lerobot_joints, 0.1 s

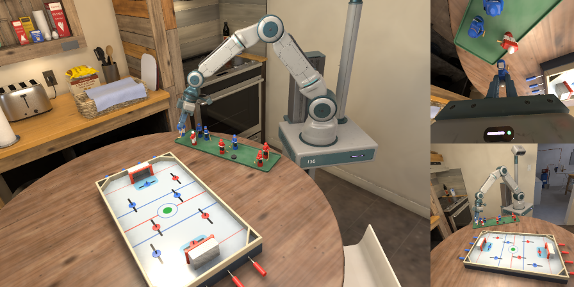R joints 111 30 12 97 4 29 -22, -41 -605 1070, 5 -43 -90, 99 11 0, 13. Torso joints 588. Base. Camera 1148 -494 1677, -85 3 -52, 8 99 -8
{"j1.pos": 111.1, "j2.pos": 29.8, "j3.pos": 11.8, "j4.pos": 97.5, "j5.pos": 4.1, "j6.pos": 29.0, "j7.pos": -21.6, "grip.pos": 12, "t1.pos": 587.8, "forward.pos": 0.0, "left.pos": 0.0, "turn_left.pos": 0.0}

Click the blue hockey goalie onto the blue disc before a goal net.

{"j1.pos": 104.5, "j2.pos": 30.1, "j3.pos": 11.1, "j4.pos": 92.9, "j5.pos": 2.7, "j6.pos": 33.1, "j7.pos": -18.2, "grip.pos": 0, "t1.pos": 587.7, "forward.pos": 0.0, "left.pos": 0.0, "turn_left.pos": 0.0}
